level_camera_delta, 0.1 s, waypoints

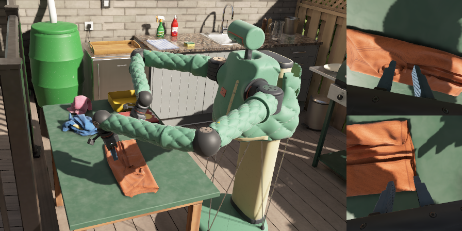R -170 980 1777, -31 94 -14, -41 0 91, 37. L -222 944 1467, 24 96 11, -41 0 91, 33. Base. Camera 1856, 3 44 90, 100 -7 0

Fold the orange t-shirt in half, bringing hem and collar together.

R502502499500500500500 L484500546502500497500 B500500499
